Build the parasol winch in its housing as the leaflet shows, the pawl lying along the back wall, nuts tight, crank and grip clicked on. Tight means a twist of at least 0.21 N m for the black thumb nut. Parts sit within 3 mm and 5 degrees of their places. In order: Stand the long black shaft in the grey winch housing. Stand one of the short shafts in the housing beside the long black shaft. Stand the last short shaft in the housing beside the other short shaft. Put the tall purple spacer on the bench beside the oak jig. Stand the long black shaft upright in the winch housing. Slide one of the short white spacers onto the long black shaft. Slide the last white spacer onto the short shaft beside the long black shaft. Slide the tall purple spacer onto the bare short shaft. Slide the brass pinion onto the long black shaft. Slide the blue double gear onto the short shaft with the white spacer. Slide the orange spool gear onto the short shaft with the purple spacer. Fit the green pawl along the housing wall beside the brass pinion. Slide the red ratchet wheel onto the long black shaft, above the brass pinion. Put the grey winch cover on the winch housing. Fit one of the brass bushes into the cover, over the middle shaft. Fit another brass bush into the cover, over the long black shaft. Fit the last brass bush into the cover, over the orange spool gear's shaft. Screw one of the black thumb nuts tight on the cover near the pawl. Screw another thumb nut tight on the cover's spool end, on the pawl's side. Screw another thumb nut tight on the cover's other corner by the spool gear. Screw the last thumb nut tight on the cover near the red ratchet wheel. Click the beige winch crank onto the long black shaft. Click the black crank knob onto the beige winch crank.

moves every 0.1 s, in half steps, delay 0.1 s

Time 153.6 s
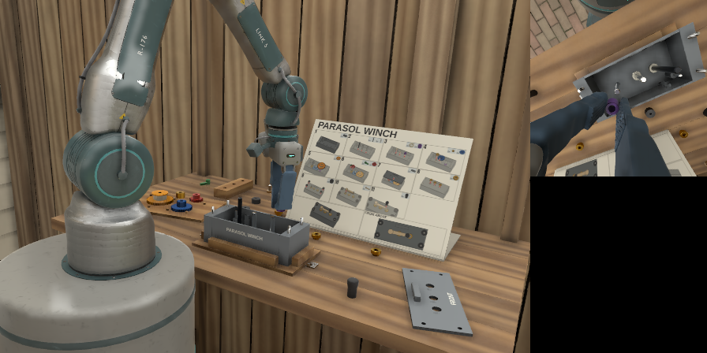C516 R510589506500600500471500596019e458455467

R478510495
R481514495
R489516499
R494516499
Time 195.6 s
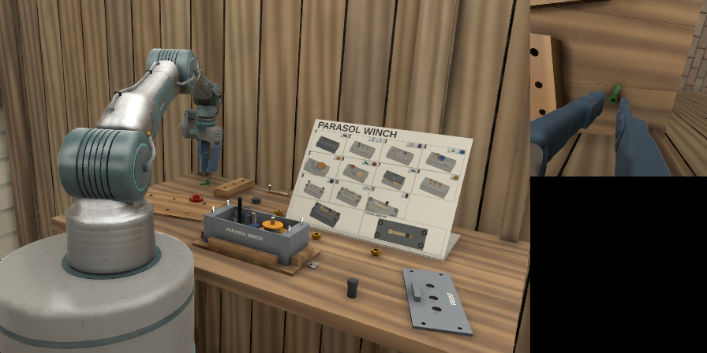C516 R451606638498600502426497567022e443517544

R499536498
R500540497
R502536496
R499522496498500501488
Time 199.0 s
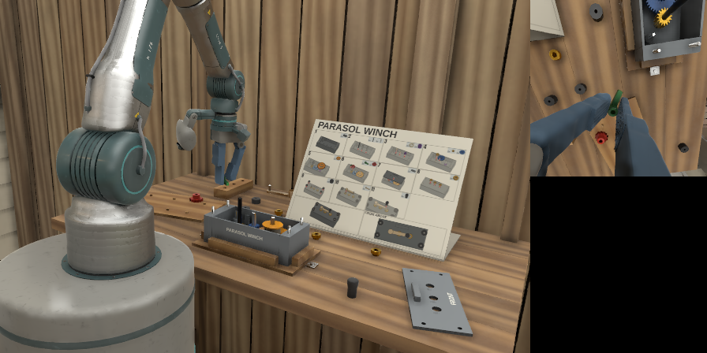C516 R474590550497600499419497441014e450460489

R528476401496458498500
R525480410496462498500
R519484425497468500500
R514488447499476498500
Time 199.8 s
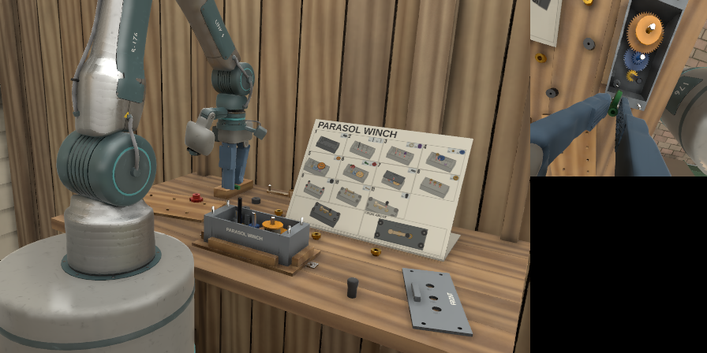C516 R481584524498600497448497415014e446453469

R499498498
R499498498500498500500
hold
R499498498500500500500
hold
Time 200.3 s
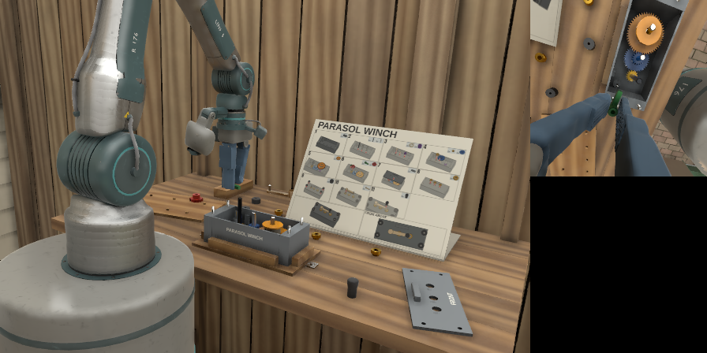C516 R480584524498600497448496415014e446453469

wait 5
R500498500
hold
R499498498
hold
R500500497
R508510491498502501500
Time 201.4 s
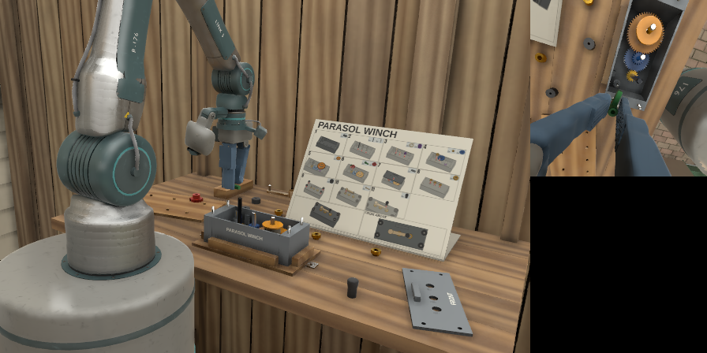C516 R481584524498600497448496415014e446453469

R517524486494504502500
R520540484494504502500
R518550488496504501500
R510548490497502500500
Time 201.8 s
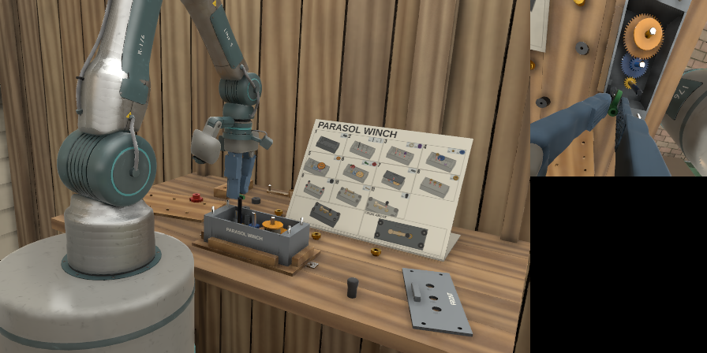C516 R484591522496600494446492416014e450454473

R503536495
R499524498
R499514498
R499506498
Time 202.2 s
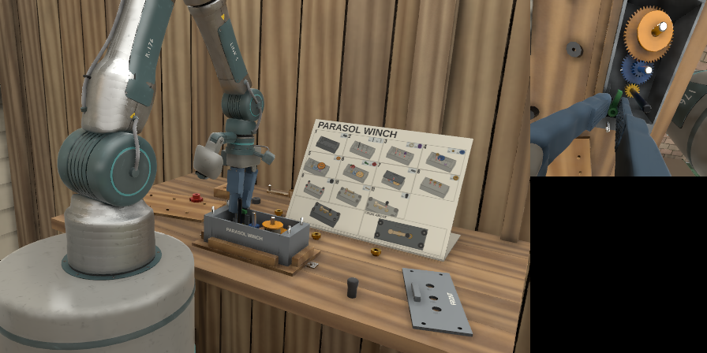C516 R485599521496600492446492417014e455457480

hold
hold
R499498498
R499496498498500501510
R499496498500500500503
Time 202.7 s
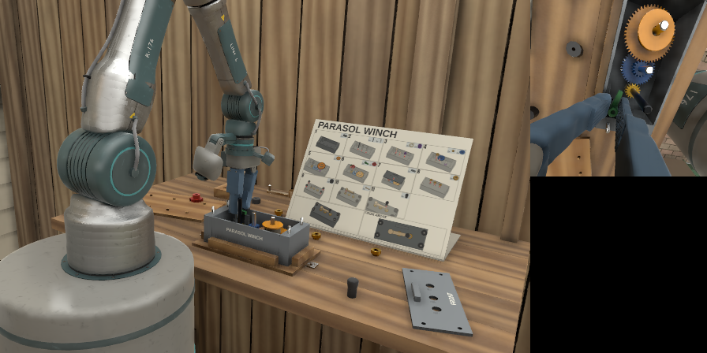C516 R485599521496600493445492417014e455457480

hold
hold
hold
hold
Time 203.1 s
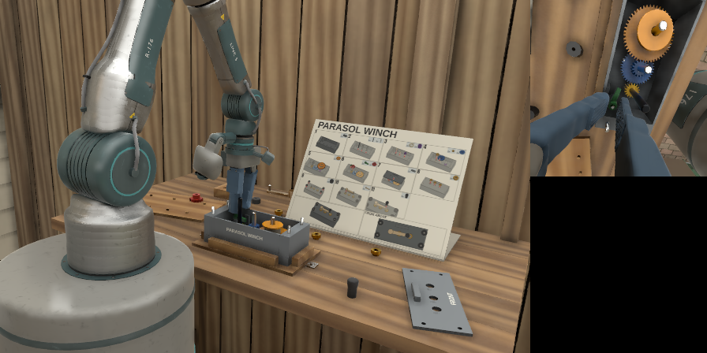C516 R485599521496600493445492417017e455457480

hold
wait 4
R499486496
R499472496
R497450497
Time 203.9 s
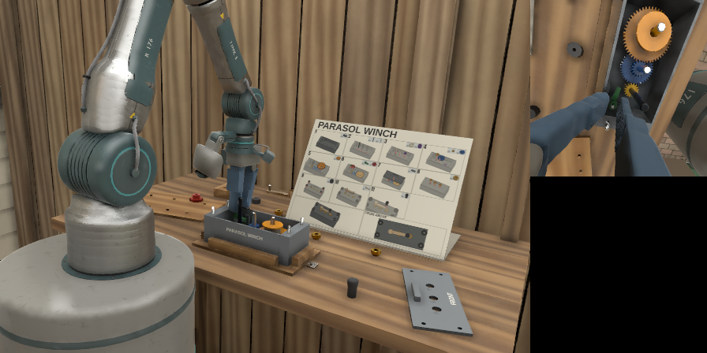C516 R485597521496600493445492417017e455457479

R497434497498500501500
R499438486497498503500
R499452473494498505523
R498472456489498509500
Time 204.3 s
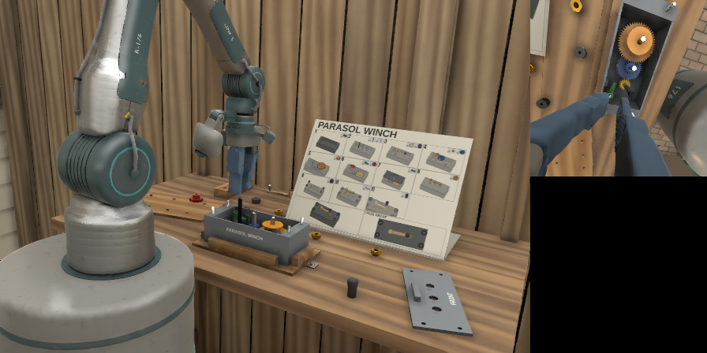C516 R485585519495600491446490416017e449454471

R499488447486496508500
R499498454488496507500
R499500470491498505500
R497508484
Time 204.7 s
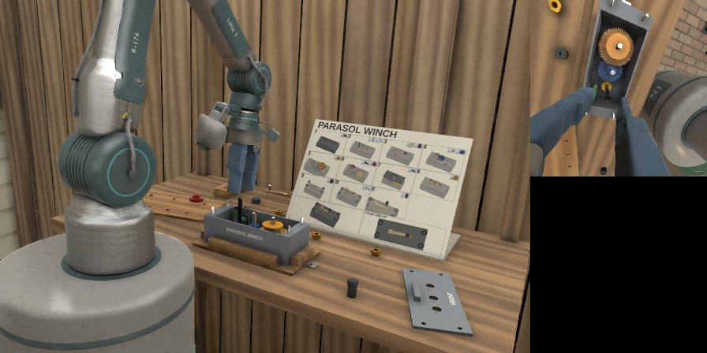C516 R485582510490598483449480416040e448453467

R498522494
R499538498
R500548500
R499550498
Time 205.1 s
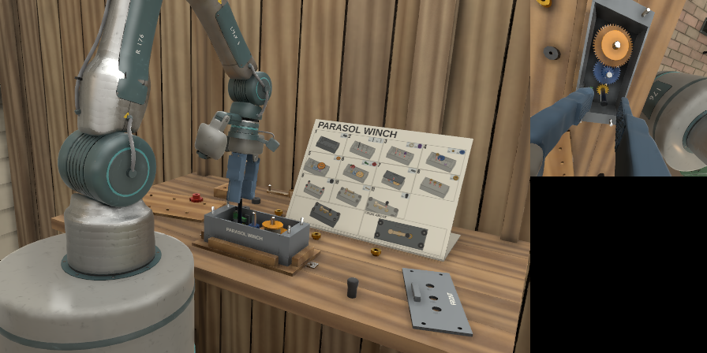C516 R485589509489598482449479417040e451454471

R499548498
R499536498
R499524498
R499514498
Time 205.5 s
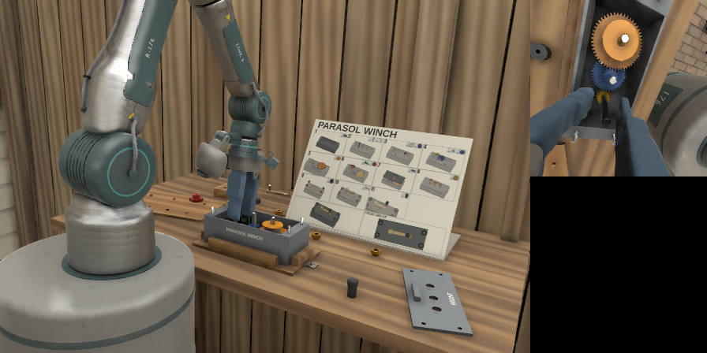C516 R485598509489598482449479417040e457457478

R499510498
hold
R499502498
R500502500
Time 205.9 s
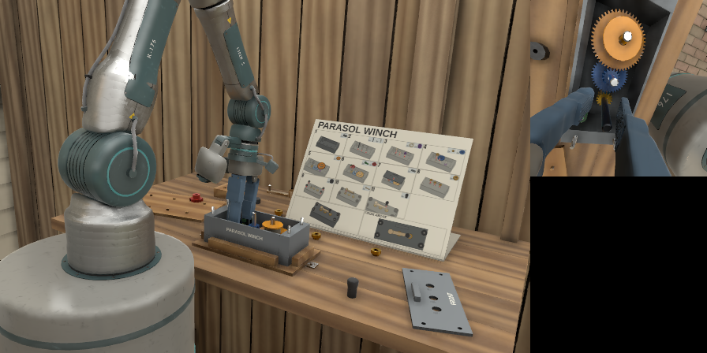C516 R485600509490598482449480416040e458458479

R500498500
R500488500
R499474498
R497454497
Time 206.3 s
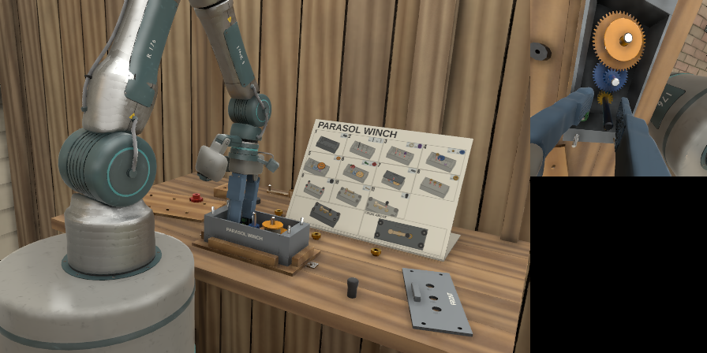C516 R485599509489598482449479416040e458458479

R497440497
R499434498
R500436500
R506448508
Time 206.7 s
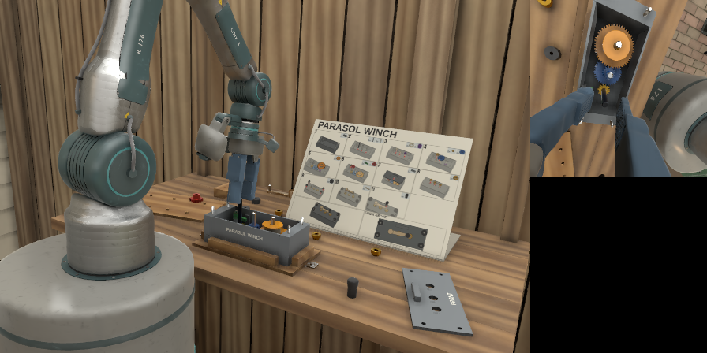C516 R485586509490598482449479416040e451454471

R510462515
R511476520
R508488517
R505496509
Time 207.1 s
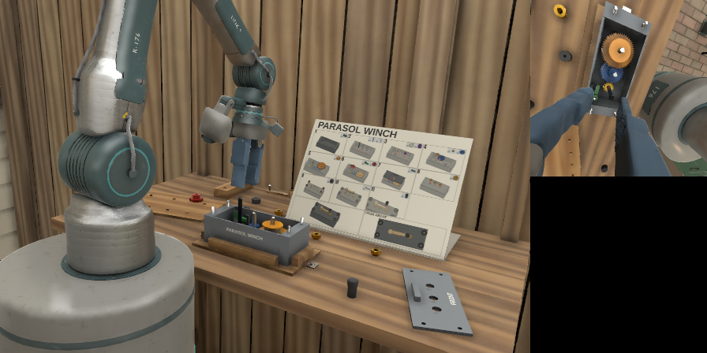C516 R487579513489598482449479416040e449453468

hold
hold
hold
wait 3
R492502512500500500489
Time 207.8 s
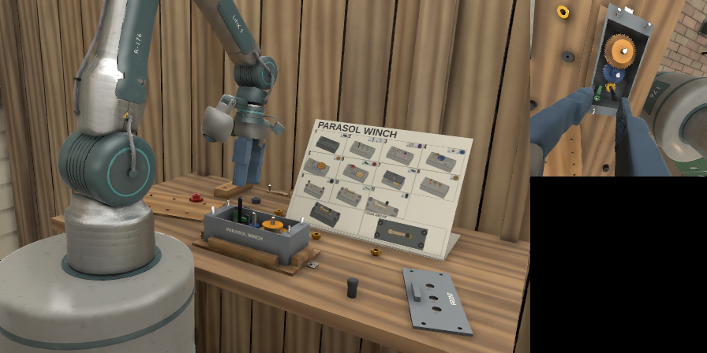C516 R487579514489598482449479417040e450453469

R481506528
R469514553503500500500
R456522574504500499500
R451526586
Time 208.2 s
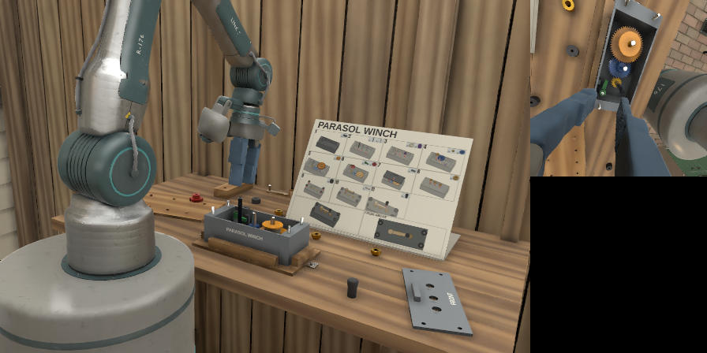C516 R484581520489598482449479417029e450454473

R448528588504500499500
R448528588504500499500
R448526588504500499500
R449526590506500501500
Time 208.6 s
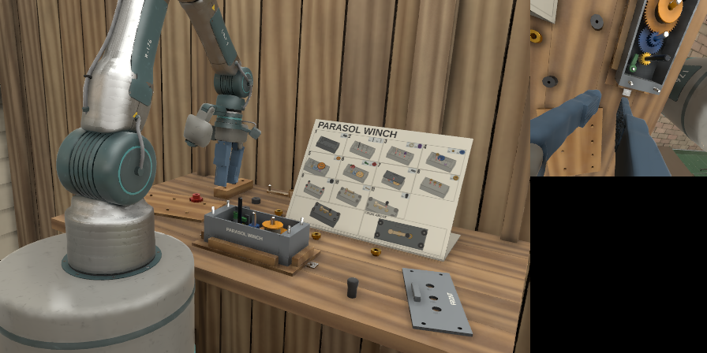C516 R473587539491598483449481416029e450459486

R449528590507500499500
R449528590
R448526588504500499500
R448526588504500499500
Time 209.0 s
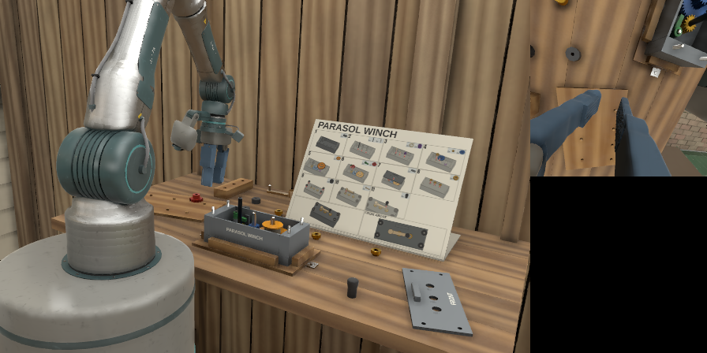C516 R462594559492599486449484416029e448465500

R451526586506500501500
R457522578506500501500
R463518566504500499500
R472512545504500499500
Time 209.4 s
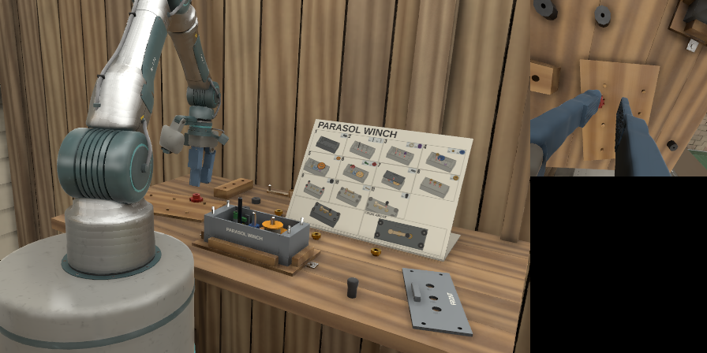C516 R452600577493599488449486415029e444474513

R484508528
hold
R498498501
hold
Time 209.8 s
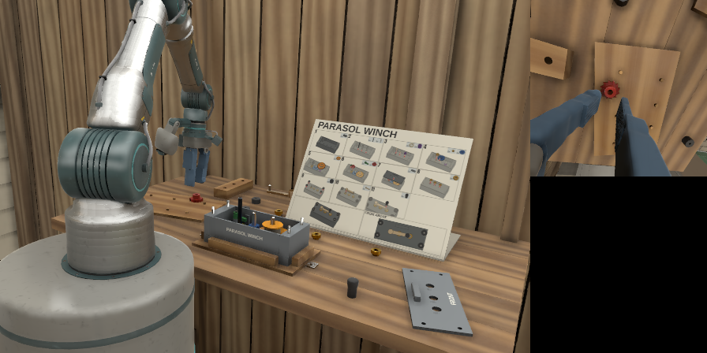C516 R448602585494599489449487415029e442478518

hold
hold
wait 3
R505508493
R509520492
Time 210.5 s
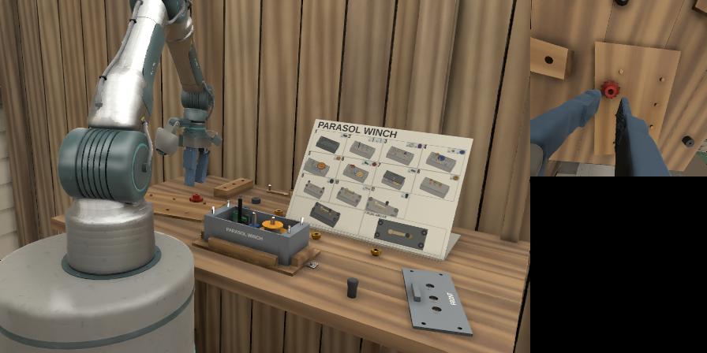C516 R448602585494599489449488415029e442477518

R512534493
R509542492
R503536495
R500520497
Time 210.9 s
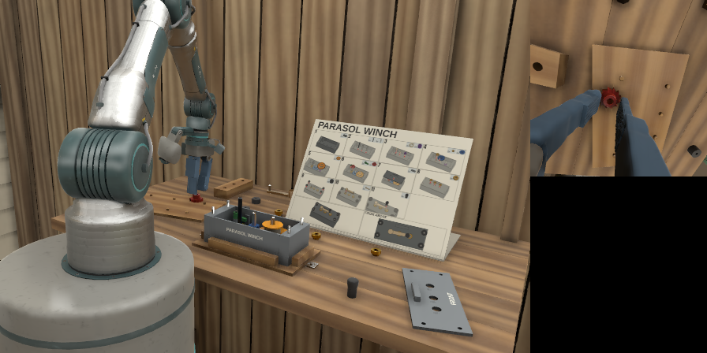C516 R450609584494599489449487415029e444480521

R500508497
hold
R500498497500500500487
hold
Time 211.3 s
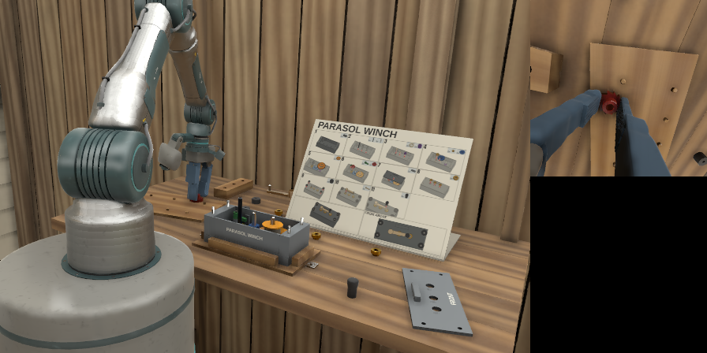C516 R450612584494599489449488415029e444482522

hold
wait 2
R500500497500500500494
hold
hold
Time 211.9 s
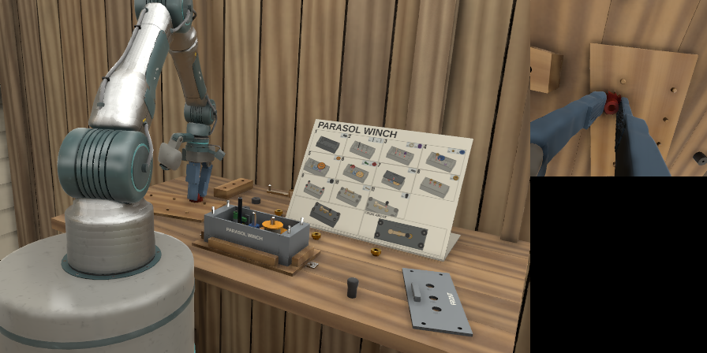C516 R450612584494599489449487415021e444482522

R500484497
R502466490
R512448470
R525440444
